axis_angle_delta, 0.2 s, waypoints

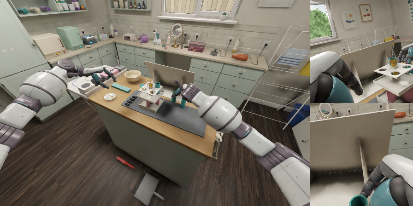R 806 -153 113, 43 47 -78, 74 -67 0, 15, tips 21 33 153, 23 83 155, 9 54 84. L 802 310 214, -4 -56 -83, -60 68 -43, 27, tips 21 -25 153, 23 -91 155, 8 -54 93. Base. Head 0 43. Camera 132 0 649, 73 0 -68, 0 -100 0

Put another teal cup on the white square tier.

right position: 0.0 0.0 4.6; rotation: -0.12 0.78 0.61 0.2; gripper: 0.1; thumb: 0.1 1.0 -0.3; index: 0.2 -1.1 -0.3; middle: 0.0 0.0 -0.3
left position: 0.0 0.0 0.0; gripper: 2.7; thumb: 0.0 0.0 0.0; index: 0.0 0.0 0.0; middle: 0.0 0.0 -0.1
base: 0.0 0.0 0.0
